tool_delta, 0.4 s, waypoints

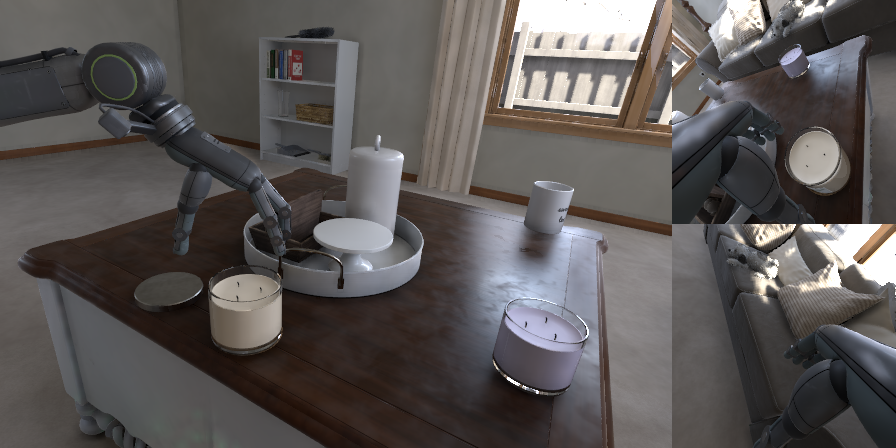R 244 74 -263, 0 100 0, 97 0 23, 114, tips 18 -13 147, 25 124 148, 5 125 149, -15 125 145, -33 123 122. L -134 244 500, 0 100 0, -99 0 -15, 114, tips 18 11 147, 25 -125 148, 4 -124 149, -15 -125 145, -33 -121 123. Camera 871, 2 38 93, 100 -6 0

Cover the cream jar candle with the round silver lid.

R501500499500500500500 L432585498500500500500t500501500i500500500m500499500r500499500l500498499
